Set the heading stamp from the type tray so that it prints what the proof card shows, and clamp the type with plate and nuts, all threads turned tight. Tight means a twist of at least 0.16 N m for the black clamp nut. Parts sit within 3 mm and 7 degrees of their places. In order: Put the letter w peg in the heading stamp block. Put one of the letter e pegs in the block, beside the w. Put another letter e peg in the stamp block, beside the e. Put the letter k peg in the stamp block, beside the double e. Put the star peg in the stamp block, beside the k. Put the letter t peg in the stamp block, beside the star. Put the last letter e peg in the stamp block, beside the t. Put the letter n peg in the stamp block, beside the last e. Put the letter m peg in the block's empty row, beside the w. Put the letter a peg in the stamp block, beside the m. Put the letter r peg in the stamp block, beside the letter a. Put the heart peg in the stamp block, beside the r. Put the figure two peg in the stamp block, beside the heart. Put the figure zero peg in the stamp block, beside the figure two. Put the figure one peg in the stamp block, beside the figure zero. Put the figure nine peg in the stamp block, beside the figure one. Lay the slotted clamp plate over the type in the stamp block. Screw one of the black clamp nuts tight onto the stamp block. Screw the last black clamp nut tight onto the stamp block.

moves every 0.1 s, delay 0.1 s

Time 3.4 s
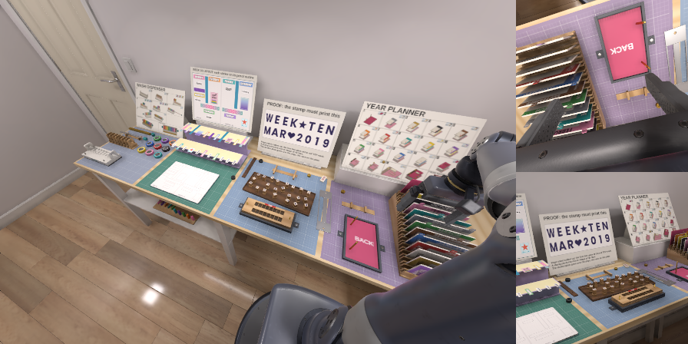C546 R622612311500600499407500536110e563527257

hold
B498504500
B494514500
B491521500
B492519500
B496510500
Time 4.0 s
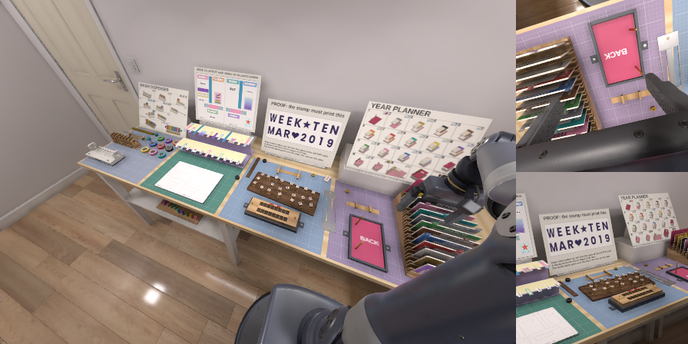C546 R617611310500600499407500537110e558526257

B499507500
B501514500
B501525500
B502535500
R498499500 B502543500
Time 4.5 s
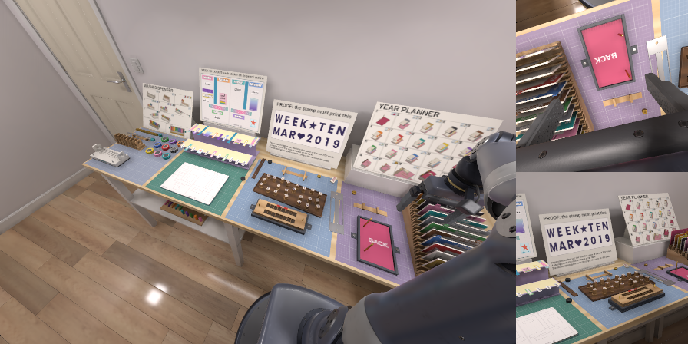C545 R620613318500600499406500535110e563528262

B502549499
B502555499
B502559500
B503565500
B503568500
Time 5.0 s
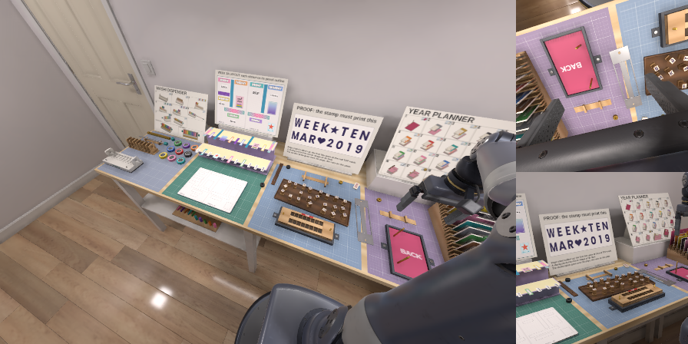C546 R616615313500600499406500535110e560531257

B503569500
B502568500
B502566500
B503562500
B503559499
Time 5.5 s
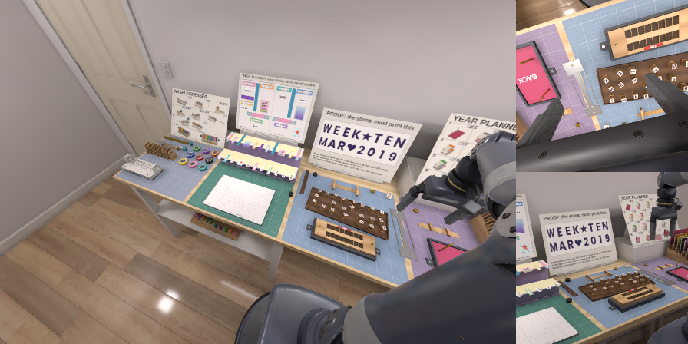C546 R618614316500600499406500535110e563529260

B502554499
B502547500
B502538500
B501530500
B500522500
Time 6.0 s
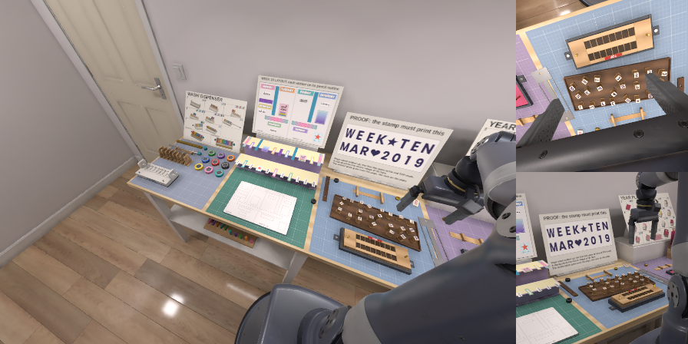C546 R620617314500600499407500536110e562532258

B500512500
hold
hold
hold
hold
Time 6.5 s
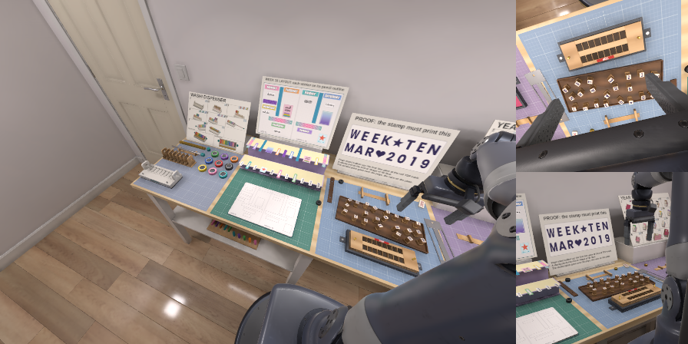C546 R620613314500600499406500535110e560529259

R497500506500498500460
R495500514500495500460
R490500528500491500460
R486500540500488500460
R482500551500484500460
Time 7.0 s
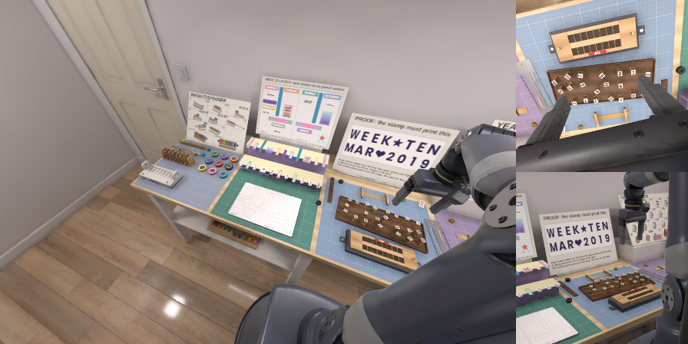C546 R620612327500600499404500526087e565529267

R479503557501482500460
R478513560501481500460
R479525559501482500460
R481540554501483500500
R484550546501485501500
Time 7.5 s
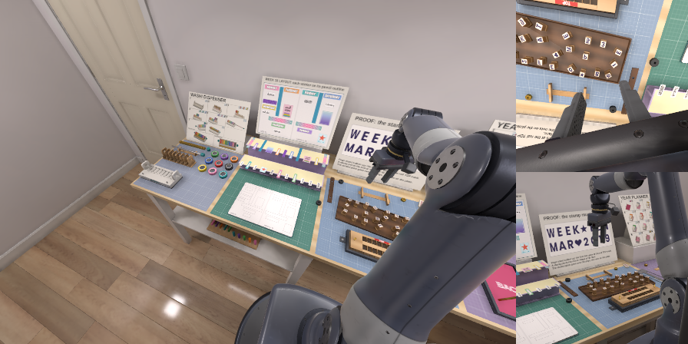C546 R606621354501600499400501492042e566537281

R489554533501490501500
R493550520501494500500
R497538508
R500523501501499500500
R501511498
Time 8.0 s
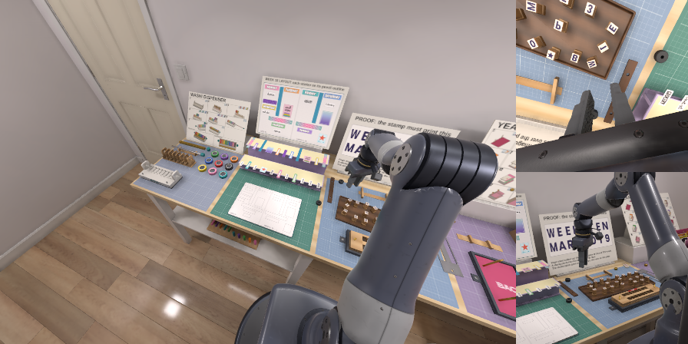C546 R601646367500600499402500478025e569548298

R500503498
hold
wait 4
R500498498
hold
hold
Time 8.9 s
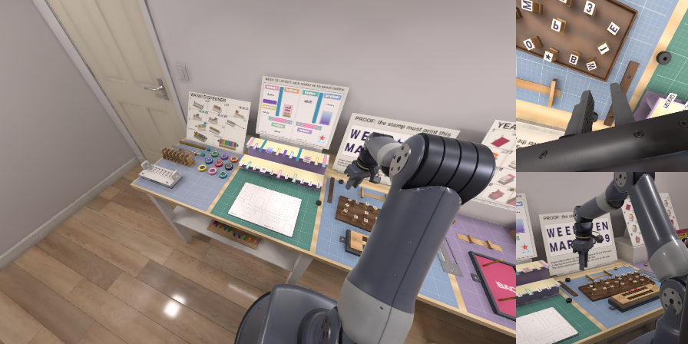C546 R601648367500600500402500478025e570549299

hold
R502504497
R504511495
R507523493
R509531491
R508528491
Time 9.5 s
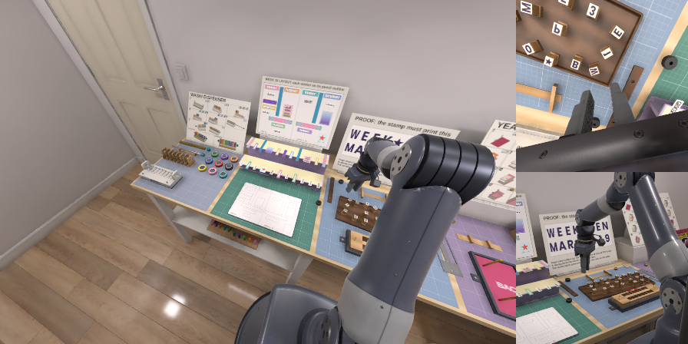C546 R603653365500600500402500478025e571550300

R505519494
R502509497
hold
hold
R500502500
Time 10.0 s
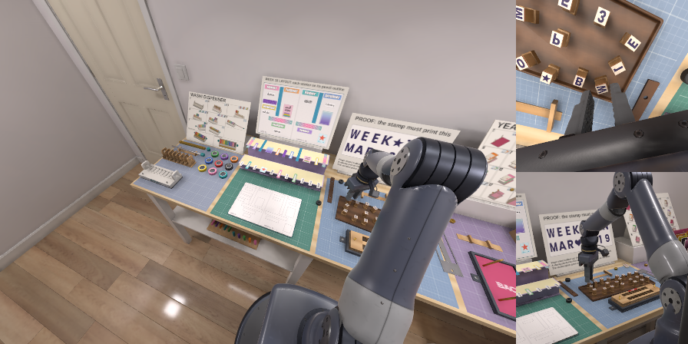C546 R605663363500600500402500478025e574553302

R500506500500499500500
R500510500
R500511499
R500510499
R500507499500500499476
